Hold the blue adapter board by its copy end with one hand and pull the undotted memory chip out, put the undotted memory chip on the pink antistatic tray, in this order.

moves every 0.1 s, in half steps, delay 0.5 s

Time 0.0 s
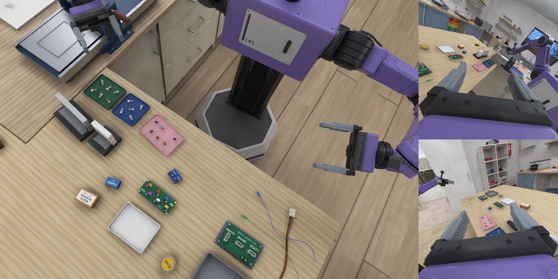C568 R440663386548507413412501452094e476603431 L584655311402510518513465593094e692670362

hold
Re498498513
Re496494538
Re492492562
Re492494576
Re490498583
R501502498502500501460e494500573 L497502501500500500460
R509506487508500506460e507494522 L486508500499496497460
R517514471515498510486e524486458 L469516503498494496460
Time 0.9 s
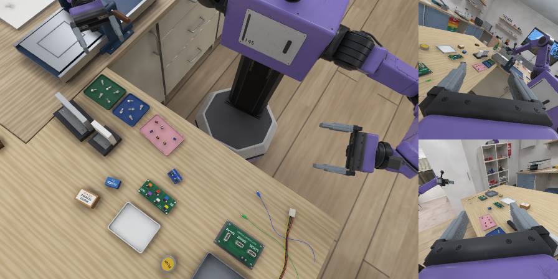C568 R440663386548506413412501452094e475603437 L584655311402510518513465593094e692670362

R533522445526496518500e548478400 L445530503496488492460
R546532422536492525500e570476376 L425542504493484488465
R556540403546490531500e595482364 L402554506492478483500
R563546393553490536500e615492363 L386562507492474480500
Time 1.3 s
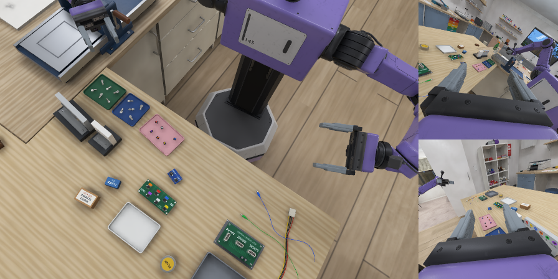C568 R440663386548507413413501452054e474603447 L584655311402510518513465593076e692670362

R567550386555490537500e626506371 L375568510490472479500
R569550385553492536500e626516389 L372568510490472479500
R567546386546492531500e609524414 L377564513491474482500e408356426
R564542391541494528500e586520445 L383558512491474484500
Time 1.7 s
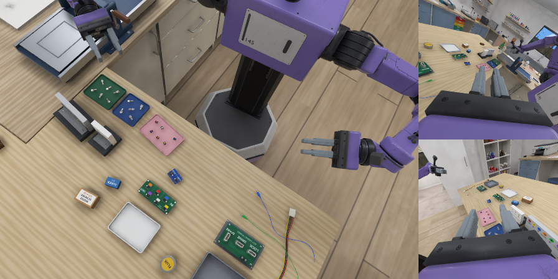C568 R446667377549526417414499449050e480599436 L573660312402515511505466594017e691667360

R563540393535496524500e557514469 L390560510490472483500e328290461
R561538392531498521500e534510482 L388562504489470480500e296314480
R563538386528500519500e516510484 L384566504489470478500e273354496
R566538381526500518500e502516479 L381568504489470478500e261394517
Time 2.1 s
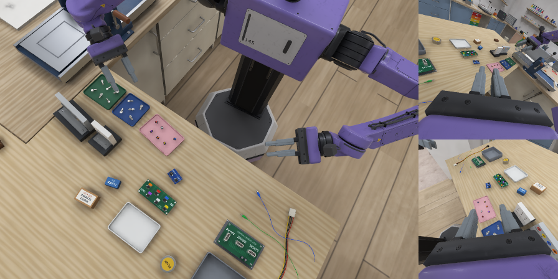C568 R458676357544561434418498443050e501599413 L552672313404528495486472595017e684655349

R564542384524500518500e494524469 L386570505489470478500e266426539
R559546395522500517500e490534462 L397568503489472480500e282454558
R546556418522500517500e489540456 L417568497491472482500e312480563
R534564439523498516500e486544457 L439568487491474482500e343500560
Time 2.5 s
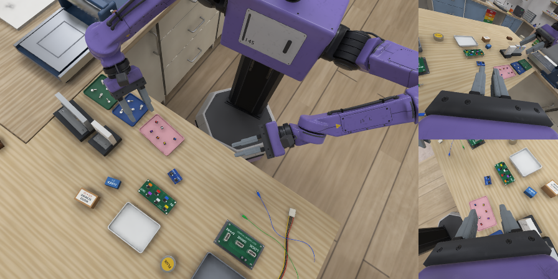C568 R469683338536579451420499440050e513603406 L532682315410537479470479593017e658624339

R524564458520498513500e485542461 L460564480492476483500e378512552
R517558471517498511500e485538468 L473556479493482486500e409520538
R511544481510500510500e490528479 L482542483495486489500e442520521
R508530488507500507500e491520484 L488526489497490493500e467518506
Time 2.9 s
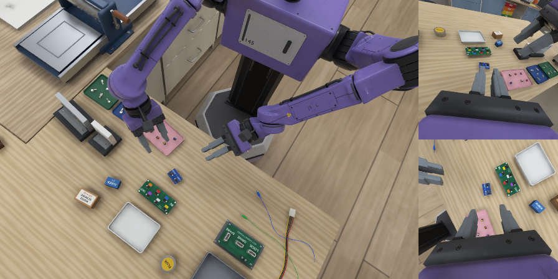C568 R481691319527590464420499439050e513607401 L513694315420547462453489587017e619609343

R503516495 L495514494
R501506498
hold
L500500500
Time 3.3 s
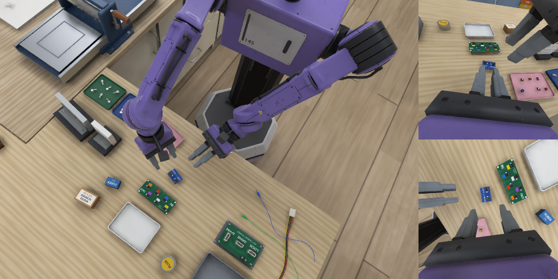C568 R485702312519595476421500438050e511614393 L506705311430552451441498581017e596610351

hold
hold
hold
hold
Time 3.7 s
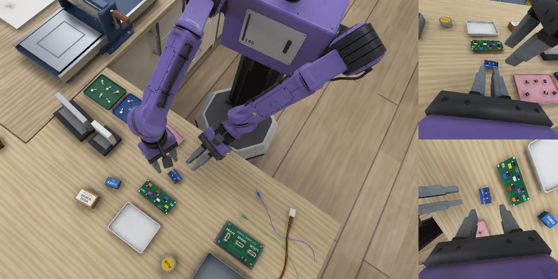C568 R486705311517596478421500438050e510617391 L504708310433553448438500579017e592613352

hold
R500506500 L488504492
R501512498e491504499 L476510482
R502520497e485506497 L463516470
R503524495e483506496 L454522461500502500500
R502524497e485508497 L454520461
R504522498500502500500e488508497 L459520468
R504518498e487506498 L470520477e486536481
R503514499e488504499 L480520484e494534477
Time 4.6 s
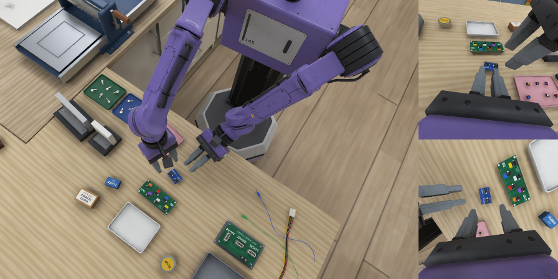C568 R486707311517596478421500438050e509618391 L501709308433553448438500579017e590615351

R503510499e491504499 L487520491e497528479
Re496502499 L492518494
R500502500 L495510497
R500500500
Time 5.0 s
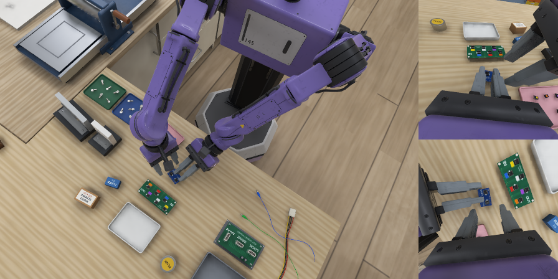C568 R486711310517596478421500439050e507619391 L494712302433553448439500579017e586621348

hold
L500502500500500500483
hold
hold
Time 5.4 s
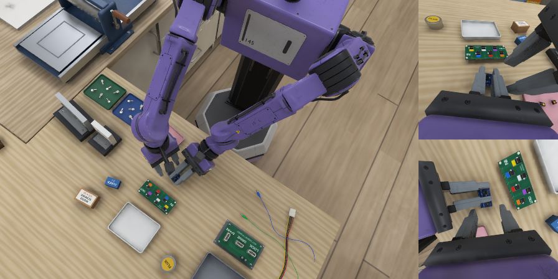C568 R487712310517596478421500439050e505619390 L492716300433553448439500579017e585626345

hold
L500504500
L500506500
L500508500
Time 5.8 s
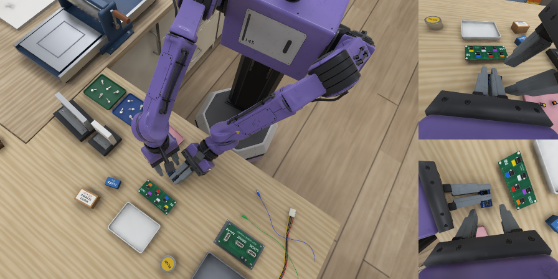C568 R487712310517596478421500439050e505619390 L492716300433553448439500579009e585626345

hold
hold
hold
hold
R498502499
hold
R498502496
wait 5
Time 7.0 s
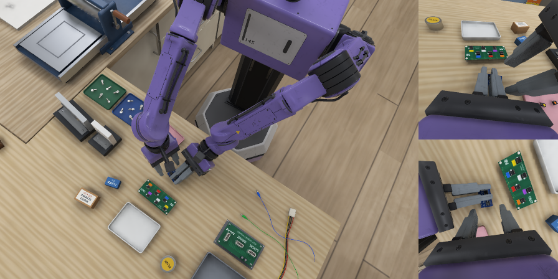C568 R487712310517596478421500439050e505619390 L492716300432552448439500579010e585627345

hold
R502510497500500500468
R506520492e492510494
R507526490e488514492
R505524489e486516493
R503520492e492512494
R502516494
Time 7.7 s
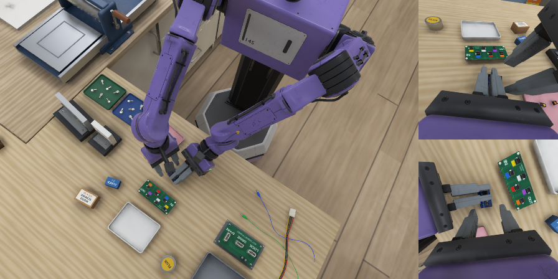C568 R487712310517596478421500439050e505620390 L492716300432552448439500579010e585626345

hold
R501504498
hold
R500502500500500500482
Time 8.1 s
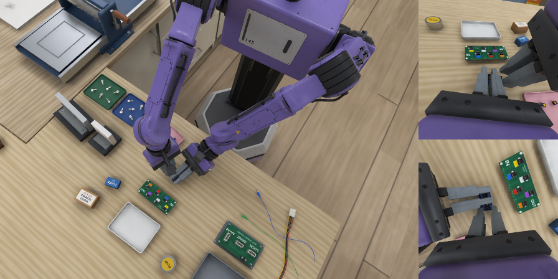C568 R488716309517596478421500439018e504622389 L492716300432552448439500579010e585626345

hold
hold
hold
hold
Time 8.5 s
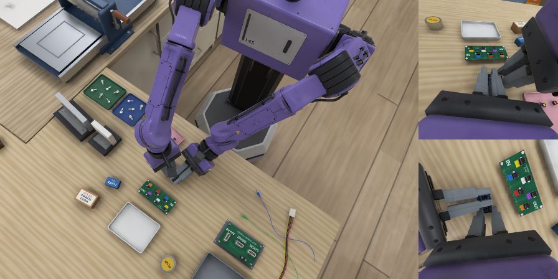C568 R488718308517596478421500439018e503623388 L492716300432552448439500579010e585626345

hold
R498496499
R498492499
R498488499
R500484500
R500480500
R499486502
R496488502
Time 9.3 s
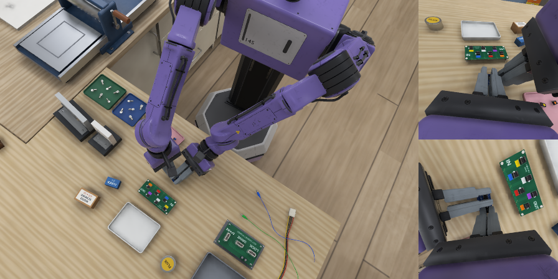C568 R488718308517596478421499439007e503623388 L492716300432552448439500579010e585626345

R494486505
R493482507
R493482510 L500506500
R493486507
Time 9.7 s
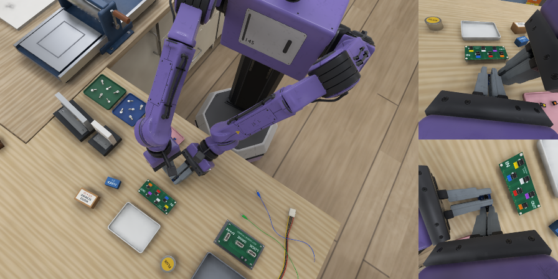C568 R488715308516596478421499439007e504621389 L492716300432552448439500579010e585627345

R495492504 L500504500
R497496501
hold
hold
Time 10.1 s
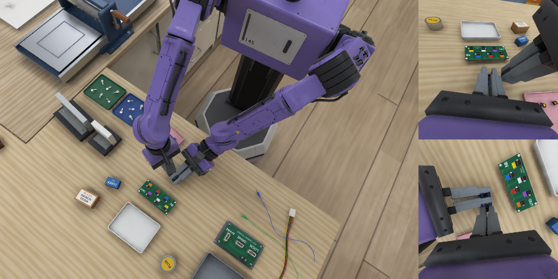C568 R487713309517596477421499439007e503620390 L492716300432552448439500579010e585627345

hold
R499500516502500501500 L502504501501500498510
R498502532503500502500 L502504501501500498507
R496502560505500503500
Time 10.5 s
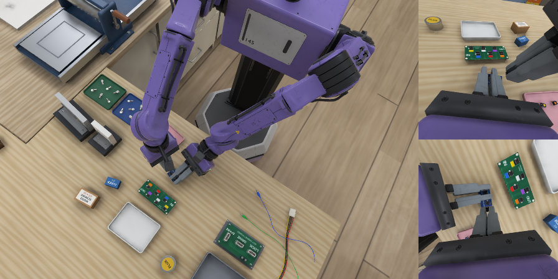C568 R486711310517596478421500439007e503618392 L492716300432552448439500579010e585626345

R495502582505500503500 L502502501
R494500598507500504500 L508496506
R494502602508500503500 L517486511
R495504596508500503500 L529468517
R497510583506498502500 L540452520
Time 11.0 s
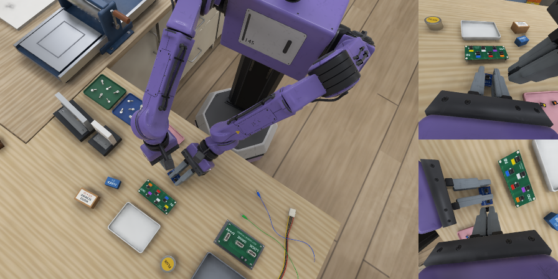C568 R486711312516596478421499439007e504617393 L492716300433553448439500579017e585626345

R497520561 L544448518
R497528539503500502500 L539452514500500500528
R497530522 L528464509
R499524512 L518476505
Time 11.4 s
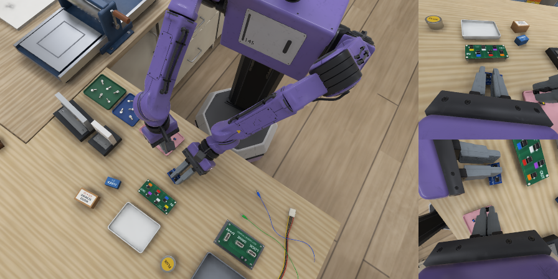C568 R485711329514597481421499439007e506607402 L494715301433553448439500579017e587623345

hold
hold
hold
hold
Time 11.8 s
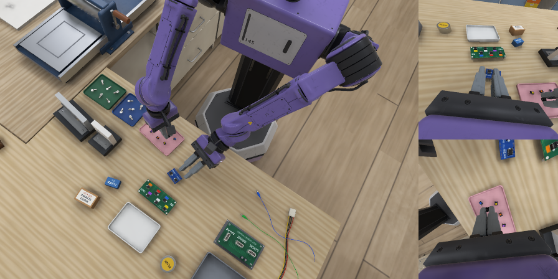C568 R485714339513598483421500439007e505604405 L500707304433553448439500579031e592616347

hold
hold
hold
hold
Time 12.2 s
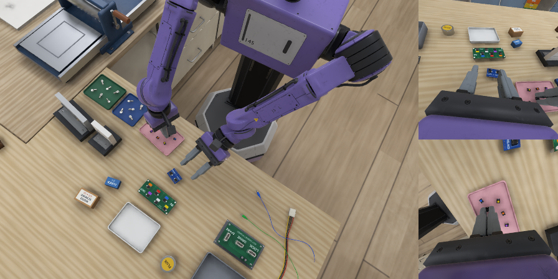C568 R484717341512598484421500439007e505605404 L502704305433553448439500579045e595614348

hold
R500508500
R502514501
R502518501
R500514500500500500510
R500508500500500500506
R500504500
hold
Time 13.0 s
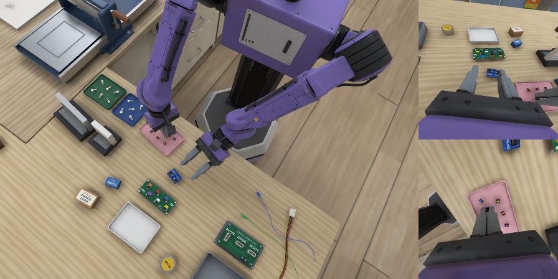C568 R484717341512598484421500439007e505605404 L502704305433553448439500579045e595614348

hold
hold
R499488502
R501474503
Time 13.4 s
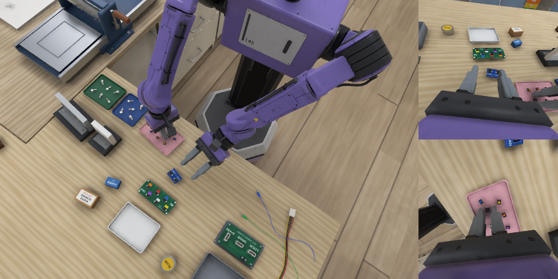C568 R485719341512598484421500439012e504606403 L502704305433553448439500579045e595614348

R502456508
R504446515
R509434523
R510428528500500500533
R510432528
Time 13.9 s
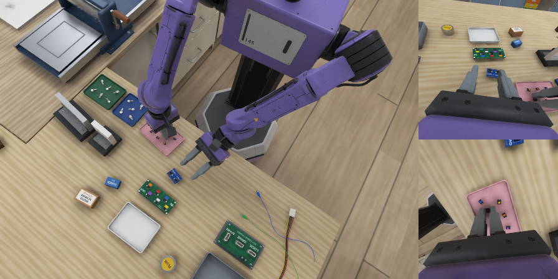C568 R484719341512598484421500439013e505605404 L502704305433553448439500579045e595614348

R508442524
R505460518
R503474509
R501486506
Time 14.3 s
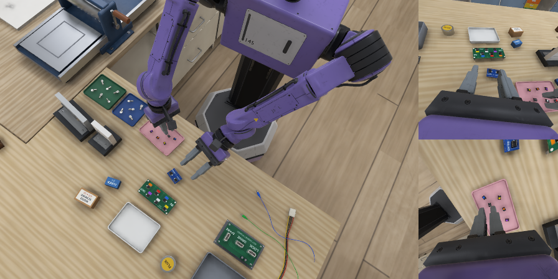C568 R485711343512598484421500439013e507601408 L502704305433553448439500579045e595614348

hold
hold
hold
hold
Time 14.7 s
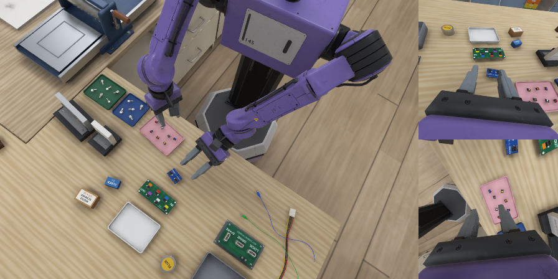C568 R486700347512598483421499439046e511596416 L502704305433553448439500579045e595614348

hold
hold
hold
hold
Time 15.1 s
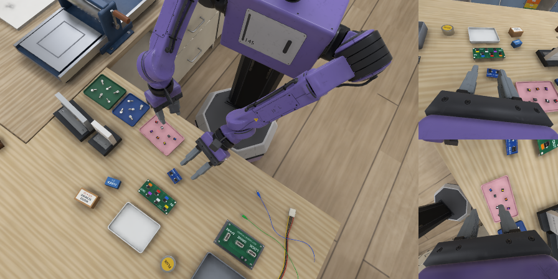C568 R487698348512598484421500439046e512596418 L502704305433553448439500579045e595614348

hold
hold
hold
hold
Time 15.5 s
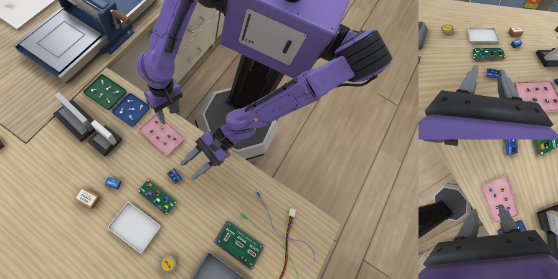C568 R487698348512598484421500439046e512596418 L502704305433553448439500579045e595614348

hold
hold
hold
hold
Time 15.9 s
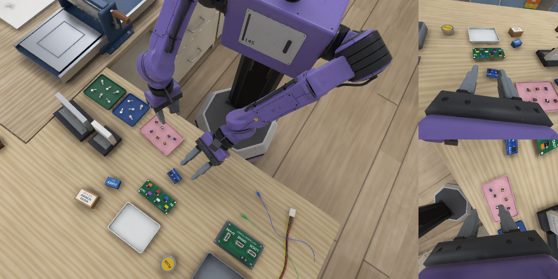C568 R487698348512598484421500439046e512596418 L502704305433553448439500579045e595614348

done
